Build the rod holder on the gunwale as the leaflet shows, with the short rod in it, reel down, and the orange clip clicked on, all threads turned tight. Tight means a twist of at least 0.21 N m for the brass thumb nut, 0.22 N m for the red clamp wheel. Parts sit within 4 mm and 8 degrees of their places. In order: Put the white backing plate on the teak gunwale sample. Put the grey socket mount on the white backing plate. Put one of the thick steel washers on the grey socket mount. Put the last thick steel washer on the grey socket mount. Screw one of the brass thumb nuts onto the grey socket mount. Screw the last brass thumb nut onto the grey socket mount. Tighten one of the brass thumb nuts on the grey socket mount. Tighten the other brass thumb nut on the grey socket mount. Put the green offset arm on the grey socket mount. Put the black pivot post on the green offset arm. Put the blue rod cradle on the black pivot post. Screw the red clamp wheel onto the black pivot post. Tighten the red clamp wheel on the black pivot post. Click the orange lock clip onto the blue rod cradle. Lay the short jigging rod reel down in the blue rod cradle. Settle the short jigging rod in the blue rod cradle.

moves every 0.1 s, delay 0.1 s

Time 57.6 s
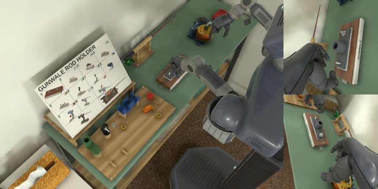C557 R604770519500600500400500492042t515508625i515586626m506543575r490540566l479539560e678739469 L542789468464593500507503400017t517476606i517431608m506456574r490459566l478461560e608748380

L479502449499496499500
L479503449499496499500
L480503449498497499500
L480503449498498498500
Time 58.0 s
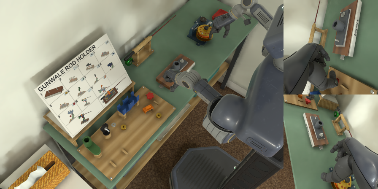C557 R604770519500600500400500492042t515508625i515586626m506543575r490540566l479539560e678739469 L534790446466594497513502401017t517476606i517431608m506456574r490459566l478461560e607755368

L479503449499499497500e492511479
L479503449500500496500e493509482
L480503450500500496500e493507486
L479503450500499497500e494506491
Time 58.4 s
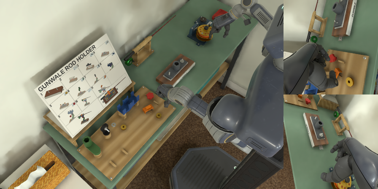C557 R604770519500600500400500492042t515508625i515586626m506543575r490540566l479539560e678739469 L526791426469595497513501401017t517476606i517431608m506456574r490459566l478461560e604759360

L479503450500499497500e493505497
L480503450500500496500e489506501
L479503451500500496500e484508503
L475502453500500496500e474512500
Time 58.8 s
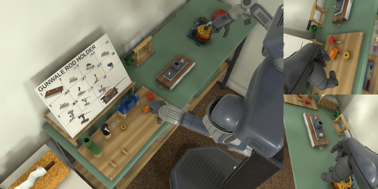C557 R604770519500600500400500492042t515508625i515586626m506543575r490540566l479539560e678739469 L516792402474597497513501401017t517476606i517431608m506456574r490459566l478461560e599762359

L470502458500500496500e463517494
L461500473500498497500
L453498491501497498500
L452497508501496499500
